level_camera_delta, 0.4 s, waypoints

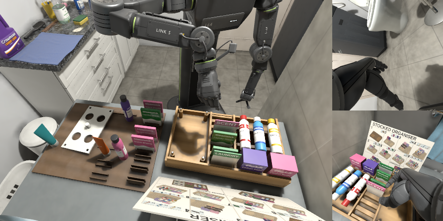R 152 450 390, 41 91 5, -22 15 -96, 17, tips 12 18 105, 13 60 106, 5 37 62, -8 34 55, -18 33 50. L 531 1037 923, -26 87 42, -88 -3 -47, 81, tips 13 10 103, 18 -89 104, 3 -90 105, -11 -90 102, -24 -88 86. Base. Camera 1428, -3 78 63, 100 4 0

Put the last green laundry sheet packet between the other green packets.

R331538538492494521499t500500500i500500500m500500500r500500499l500500500 L500500500t500500500 B500500500
